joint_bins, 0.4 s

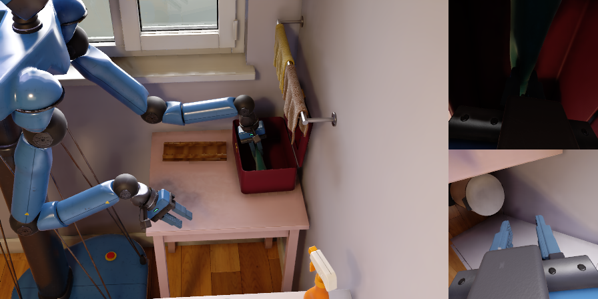R joints -6 -26 140 -5 -67 -85, 424 -198 140, 73 0 -68, 68 1 73, 39. L joints -3 36 64 -1 -86 93, 697 190 72, 25 1 -97, 97 1 25, 14. Torso joints 607. Base. Camera 495 -1392 1468, 4 75 -66, 100 -5 0

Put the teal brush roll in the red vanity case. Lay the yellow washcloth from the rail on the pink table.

128 128 128 128 128 128 105 128 132 119 129 120 128 19 128 128 128 128
